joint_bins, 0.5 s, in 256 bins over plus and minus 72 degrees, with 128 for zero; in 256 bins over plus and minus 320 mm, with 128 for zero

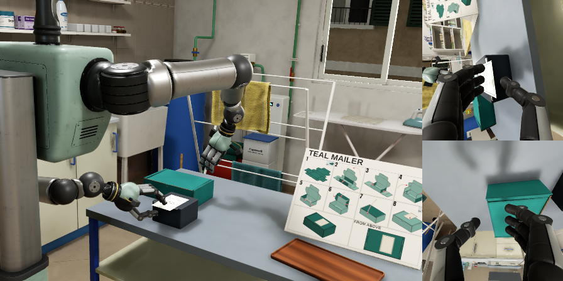R joints 99 26 -125 67 -43 31 -35, 686 -162 147, 9 37 -93, -100 7 -6, 45, tips 0 -32 145, 23 30 147, 0 30 146, -23 31 147. L joints -2 14 -83 115 55 -32 -8, 345 -139 86, 75 -49 -44, -38 22 -90, 28, tips 0 23 145, 23 -22 146, 0 -22 147, -23 -23 146. Torso joints 838. Base. Camera -708 -869 639, 86 44 -25, 47 -88 5

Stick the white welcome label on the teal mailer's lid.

128 128 128 128 128 128 128 91 128 128 128 128 128 128 128 128 128 128 128 128 131 128 131 125 123 126 133 56 128 128 128 128 128 128 128 128 128 128 128 128 128 128 128 128
